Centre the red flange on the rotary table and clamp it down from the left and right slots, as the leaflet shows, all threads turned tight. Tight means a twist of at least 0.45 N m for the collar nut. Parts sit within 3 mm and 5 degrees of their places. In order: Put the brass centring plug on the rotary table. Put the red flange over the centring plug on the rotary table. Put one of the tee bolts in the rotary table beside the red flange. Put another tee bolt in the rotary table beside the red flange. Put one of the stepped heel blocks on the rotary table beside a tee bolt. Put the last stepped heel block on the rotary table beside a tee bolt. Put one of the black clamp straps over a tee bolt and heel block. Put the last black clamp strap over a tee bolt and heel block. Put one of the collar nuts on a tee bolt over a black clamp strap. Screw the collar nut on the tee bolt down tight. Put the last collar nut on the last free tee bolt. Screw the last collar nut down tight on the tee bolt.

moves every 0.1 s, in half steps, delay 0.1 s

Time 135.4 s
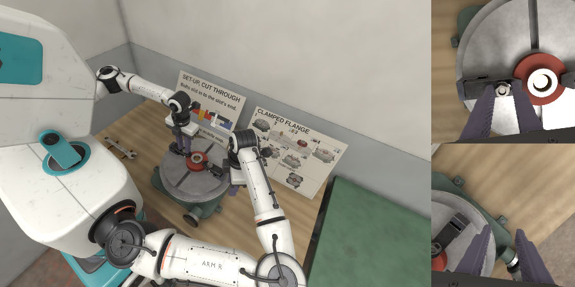C551 R525666332500600500503500400041e536612259 L476678384499600500591501458029e408613416

L500500500501382498500
L498500499500384500500
L500500500500384500500e497484498
L500500500500384500500
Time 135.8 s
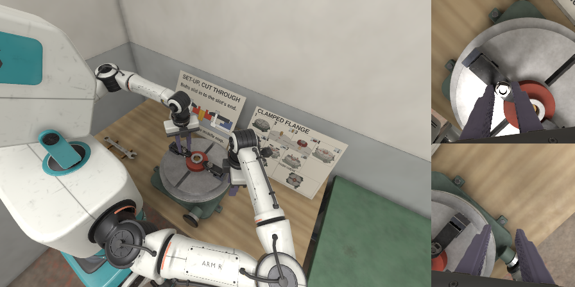C551 R525666332500600500503500400041e536612259 L475678384499600500590500543029e408611416

L500498500501384498500
L500500500501384498500
L500500500499384497500
L500500500498384499500
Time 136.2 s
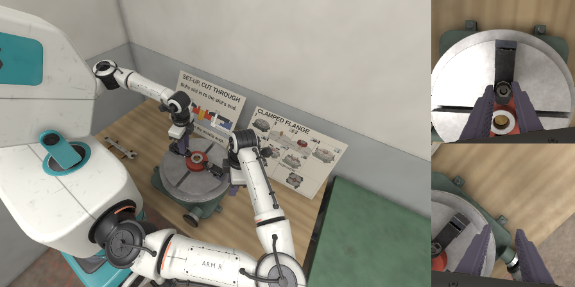C551 R525666332500600500503500400041e536612259 L476678384500600501525499597029e407607415

L500500500500384500500e499478494
L500500500500382500500
L500500500500382500500
L500500500500384500500
